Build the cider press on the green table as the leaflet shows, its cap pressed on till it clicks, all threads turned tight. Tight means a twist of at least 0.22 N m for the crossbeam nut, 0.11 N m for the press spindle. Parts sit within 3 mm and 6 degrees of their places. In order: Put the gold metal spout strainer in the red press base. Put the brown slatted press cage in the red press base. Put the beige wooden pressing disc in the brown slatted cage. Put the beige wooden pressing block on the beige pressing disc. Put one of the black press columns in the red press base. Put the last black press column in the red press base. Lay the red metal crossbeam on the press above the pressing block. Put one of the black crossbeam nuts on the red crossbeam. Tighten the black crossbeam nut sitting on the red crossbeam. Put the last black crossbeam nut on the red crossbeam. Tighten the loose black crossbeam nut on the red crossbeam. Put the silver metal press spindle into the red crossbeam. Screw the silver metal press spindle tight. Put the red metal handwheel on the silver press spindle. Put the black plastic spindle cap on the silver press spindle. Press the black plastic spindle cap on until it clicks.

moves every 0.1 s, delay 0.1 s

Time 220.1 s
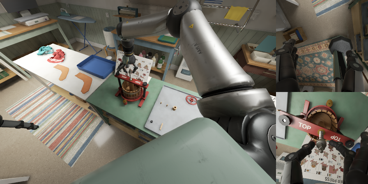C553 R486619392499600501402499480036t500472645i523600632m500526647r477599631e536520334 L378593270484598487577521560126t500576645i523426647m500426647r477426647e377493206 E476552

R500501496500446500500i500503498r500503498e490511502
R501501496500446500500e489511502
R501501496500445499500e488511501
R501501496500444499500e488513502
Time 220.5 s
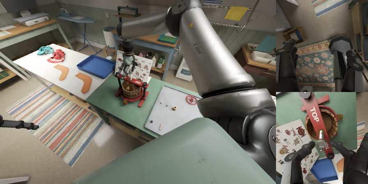C553 R486618391499600500450499414036t500472645i523602630m500526647r477603629e536520334 L378593270484598487577521560126t500576645i523426647m500426647r477426647e377493206 E476552

R501501496500445499500e489514502
R501501497500445499500e489515502
R501501497500446499500e489513501
R501501496500445500500e490511501
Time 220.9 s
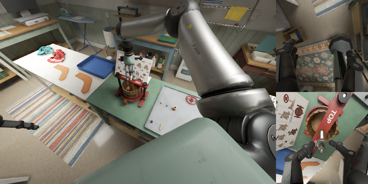C553 R486619392500600499521499402036t500472645i523602629m500526647r477602629e536521335 L378593270484598487577521560126t500576645i523426647m500426647r477426647e377494206 E476552

R501501496500445500500e490510501
R501501497501445500500e490511502
R501501497501445500500e489511502
R501501496500445499500e489511501
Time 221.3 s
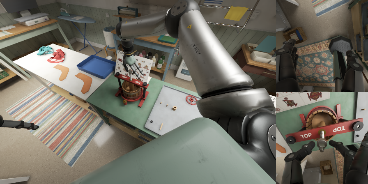C553 R486619392500600500587500450036t500472645i523602629m500526647r477602629e536521335 L378593270484598487577521560126t500576645i523426647m500426647r477426647e377493206 E476552

R501501497500445499500e488509500
R500501497500445500500t500502500m500497500e489510501
R500500497500443500500t500505500m500494500
R501501497500446500500t500509500m500491500
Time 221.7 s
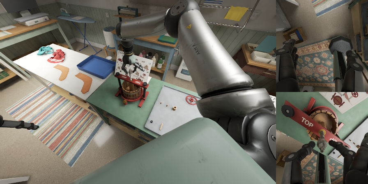C553 R486619392500600500594500533034t500473645i523602629m500525647r477602629e535521335 L378593270484598487577521560126t500576645i523426647m500426647r477426647e377494206 E476552

R500501497500458500500t500510500m500495500e489508500
R500500497500471500500t500505500m500495500
R501501496500486500500t500505498m500488496
Rt500515494i500497503m500473488r500497503
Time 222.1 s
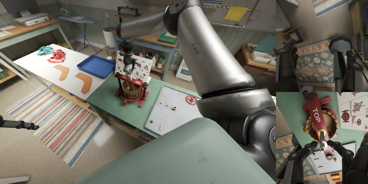C553 R486619392500600500562500579024t500479645i523602629m500520647r477602629e534519334 L378593270484598487577521560126t500576645i523426647m500426647r477426647e377494206 E476552

Rt500524488i500494505m500461478r500494505
Rt500525487i500493506m500461477r500493506
Rt500527487i500494505m500461477r500494505
Ri500494505r500494505
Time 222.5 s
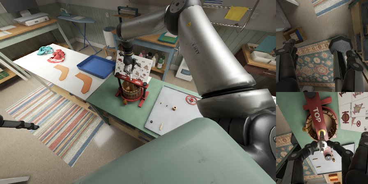C553 R486619392500600500561500579020t500480644i523597634m500518646r477597634e535518333 L378593270484598487577521560126t500576645i523426647m500426647r477426647e377494206 E476552

R501500496t500526488i500493505r500493505
hold
hold
R502500496500512500500i500497502r500497502
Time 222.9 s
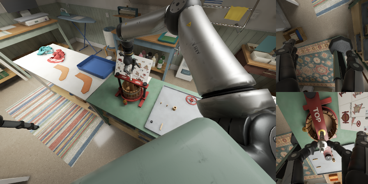C553 R486619392500600500561500579020t500480644i523590639m500518646r477590639e535518333 L378593269484598487577521560126t500576645i523426647m500426647r477426647e377494206 E476552

R502500495500526500500e495523507
R502501495499541500500e495528508
R502501494499552500500
R502501494499557500500
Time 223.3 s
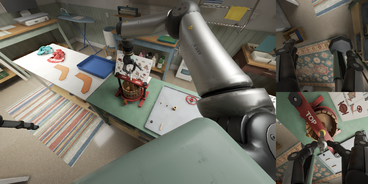C553 R486618392500600500590500544020t500480644i523588641m500518646r477588641e537522335 L378593269484598487577521560126t500576645i523426647m500426647r477426647e377494206 E476552

R502501493499558500500
R502501493500558500500
R502501493500557500500e490515502
R502501493499557500500e487510500
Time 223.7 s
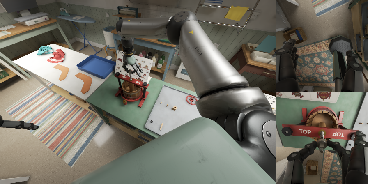C553 R486619391500600501586500450020t500480645i523587641m500518646r477587641e539528337 L378593269484598487577521560126t500576645i523426647m500426647r477426647e377493205 E476552

R501501493499557500500e486510500
R501501493499557500500e486510500
R501501493500557500500e486508500
R500501493500558499500e486508499
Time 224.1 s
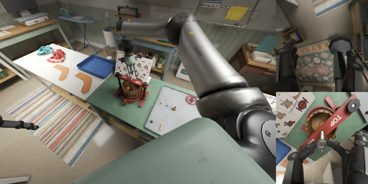C553 R486619391500600500528500404020t500479645i523587641m500518646r477587641e539529337 L378593269484598487577521560126t500576645i523426647m500426647r477426647e377493205 E476552

R500501494500558500500e486509500
R500501494500558500500e488508499
R500501494499556500500e486509499
R500501495499556500500e486508499
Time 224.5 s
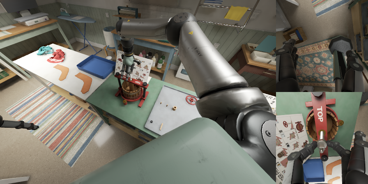C553 R486619391500600500444500417020t500480645i523587641m500518646r477587641e538529337 L378593269484598487577521560126t500576645i523426647m500426647r477426647e377493206 E476552

R500501495500557500500e487507499
R501501495500558500500e487509500
R501501495500558500500e487509500
R501501495500557500500e487509500
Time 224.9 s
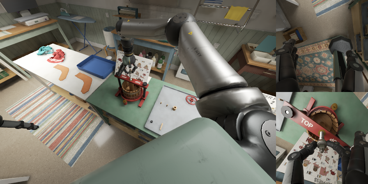C553 R486619391500600500400500501020t500480645i523587641m500518646r477587641e538529338 L378593269484598487577521560126t500576645i523426647m500426647r477426647e377494206 E476552

R501501496500557500500e487508499
R502501496500557500500e486507499
R502501495500556500500e487509500
R502501495500558500500e488512501
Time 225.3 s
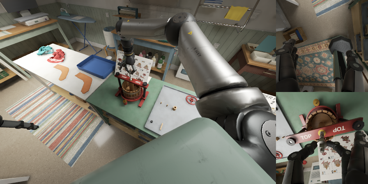C553 R486619391500600500428500569020t500480645i523587641m500518646r477587641e538529337 L378593269484598487577521560126t500576645i523426647m500426647r477426647e377493206 E476552

R502501495500555500500t500520491m500469485e487509500
R502501495499545500500t500507498m500489497e487508499
R502501495500531500500t500499500m500500501e487510500
R502501495500505500500m500500499e488509500
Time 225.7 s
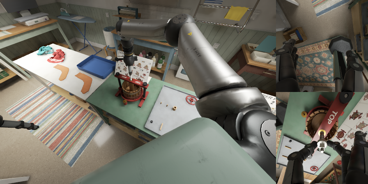C553 R486619392500600500493500600022t500479645i523587641m500519647r477587641e538530338 L378593269484598487577521560126t500576645i523426647m500426647r477426647e377494206 E476552

R502502495499480500500t500499500m500500499e486504498
R501502495500461499500t500499500
R500501496500448499500t500497500m500501500
R500501496500443500500t500494500i500505497m500505500r500505497
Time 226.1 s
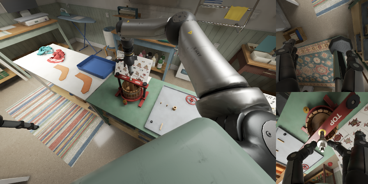C553 R486619391500600500457500590026t500478645i523587641m500522647r477587641e538528337 L378593270484598487577521560126t500576645i523426647m500426647r477426647e377494206 E476552

R500500496500442500500t500495500i500508494m500506500r500508494e487496496
R501501496500443500500i500508494m500504500r500508494e485494495
R500500496500444500500i500508494m500501500r500508494e486500497
R501500496500445499500i500508493r500508493e489508500
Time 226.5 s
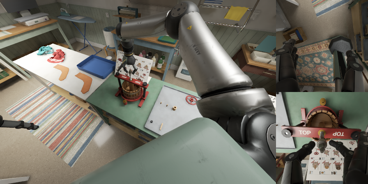C553 R486619392500600500403500525036t500473645i523595636m500527647r477595636e536522335 L378593270484598487577521560126t500576645i523426647m500426647r477426647e377493206 E476552

R501502496500445499500i500506495r500506495e490511501
R501502497500446500500i500503497r500503497e490510501
R501501497500445500500i500504496r500504496e490510501
R501500496500446499500e490510501
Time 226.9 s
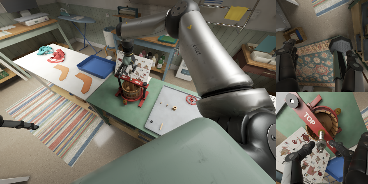C553 R486619391500600500423500436036t500473645i523599632m500526647r477599632e536521335 L378593270484598487577521560126t500576645i523426647m500426647r477426647e377493206 E476552

R501501495500445499500e489510501
R501502496500445500500e490510501
R501501497500446500500e490511501
R501500497500446499500
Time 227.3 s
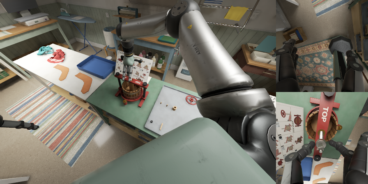C553 R486619391500600500497500400036t500472645i523599632m500526647r477599632e536521335 L378593270484598487577521560126t500576645i523426647m500426647r477426647e377494206 E476552

R501501497500445499500e489508500
R500501497501446500500e492513503
R501502496500446500500e492512502
R501501496500445499500e490510501
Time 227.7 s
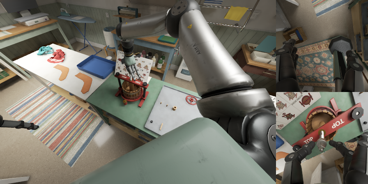C553 R486619391500600500565500424036t500472645i523599632m500526647r477599632e536521335 L378593270484598487577521560126t500576645i523426647m500426647r477426647e377493206 E476552

R501500497500445500500e490511502
R501501497500445500500e490512502
R500501497500445500500e489511501
R500501497500445499500t500502500i500504497m500497500r500504497e488509500
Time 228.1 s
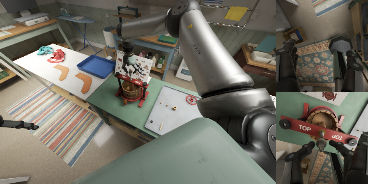C553 R486619392500600500600500499036t500472645i523599632m500526647r477599632e536521335 L378593270484598487577521560126t500576645i523426647m500426647r477426647e377493206 E476552

R500501497500444499500t500506500m500494500
R500501497500446500500t500509500m500491500
R500500496500457500500t500505500m500494500e490507500
R501500497501470500500t500505500m500494500e492510502
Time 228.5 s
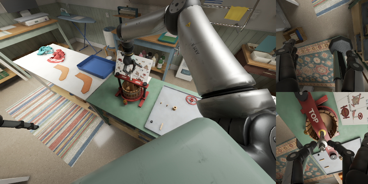C553 R486619392500600500569500572025t500478645i523602630m500521647r477602630e534518333 L378593270484598487577521560126t500576645i523426647m500426647r477426647e377494206 E476552

R501502497500484500500t500506498i500499501m500489496r500499501
Rt500516494i500496503m500474489r500496503
Rt500525488i500494505m500463479r500494505
Rt500526487i500494505m500461477r500494505
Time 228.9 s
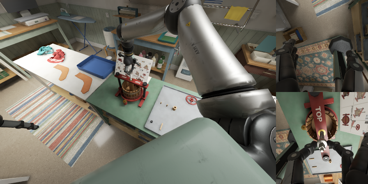C553 R486619392500600500553500585021t500479645i523600631m500519647r477600631e534518333 L378593270484598487577521560126t500576645i523426647m500426647r477426647e377493206 E476552

Rt500527487i500494505m500461477r500494505
Ri500494505r500494505
R501500497500508500500i500493505r500493505
R501500497500520500500i500494504r500494504
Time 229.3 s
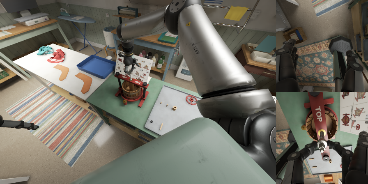C553 R486619392500600500554500584020t500480644i523593637m500518646r477593637e534518333 L378593270484598487577521560126t500576645i523426647m500426647r477426647e377493206 E476552

R501501496500534500500e496525508
R501501495500548500500i500496502r500496502e496529509
R502501495499555500500
R502501495499556500500i500496502r500496502
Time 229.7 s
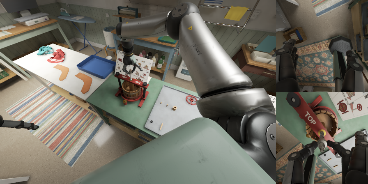C553 R486619391500600500596500529020t500480644i523586641m500518646r477586641e537524336 L378593270484598487577521560126t500576645i523426647m500426647r477426647e377493206 E476552

R502501494499555500500i500495502r500495502
R502501494500557500500
R502502494500558500500i500495502r500495502
R502501494499556500500i500496502r500496502e488514501
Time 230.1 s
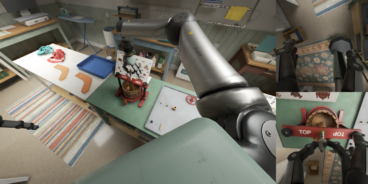C553 R486619391500600501590500456020t500480644i523581643m500518646r477581643e539529337 L378593269484598487577521560126t500576645i523426647m500426647r477426647e377493205 E476552

R502501494499555500500e486506499
R501501493500554499500e486504498
R501501493500554499500e487508499
R501501494500555500500e487508499
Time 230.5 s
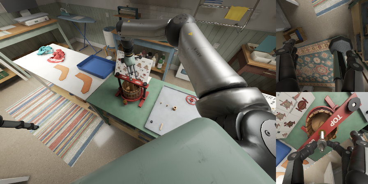C553 R486620391500600500527500404020t500480644i523578645m500518646r477578645e539530337 L378593269484598487577521560126t500576645i523426647m500426647r477426647e377494205 E476552

R501501494500556500500e487507499
R501501494500555500500e487508499
R501502494499555500500e487508499
R501501494499555500500e487508499
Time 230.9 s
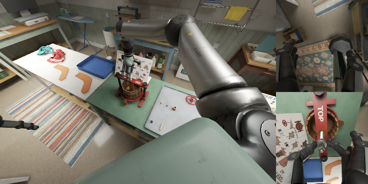C553 R486620391500600500438500422020t500480644i523578645m500518646r477578645e538530338 L378593269484598487577521560126t500576645i523426647m500426647r477426647e377493205 E476552

R501501494500556500500e487509500
R501501494500555500500e487510500
R501501494500555500500e486506499
R501501494500554500500e485506499
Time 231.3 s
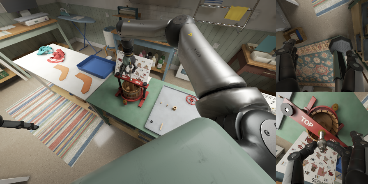C553 R486620391500600500401500485020t500480644i523578645m500518646r477578645e539530338 L378593269484598487577521560126t500576645i523426647m500426647r477426647e377493205 E476552

R501501494500554500500e486510500
R501501495499555500500e486509499
R501501495499555500500e486508499
R501501494500555500500e487509500
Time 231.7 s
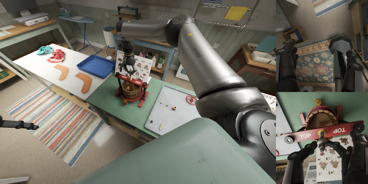C553 R486620392500600500422500563020t500480644i523578645m500518646r477578645e538530338 L378593269484598487577521560126t500576645i523426647m500426647r477426647e377493206 E476552

R502502495500555500500t500525488m500462479e487509500
R502501495500548500500t500513495m500480492e486506499
R501501495500537499500t500499500m500499500e486506498
R501501495500516499500m500501500e486506498
